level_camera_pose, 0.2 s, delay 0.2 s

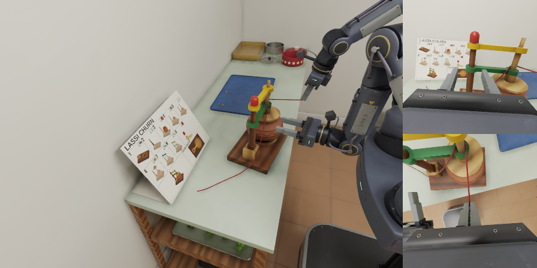R 366 502 812, -22 97 14, 53 0 85, 1. L 247 536 685, -85 0 52, 52 0 85, 50. Base. Camera 781, -6 63 78, 100 9 0
R592626453478597514553500585001 L562634421415500552552500585050 B500500500

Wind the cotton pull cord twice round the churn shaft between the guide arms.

R574625439478597513553500585000
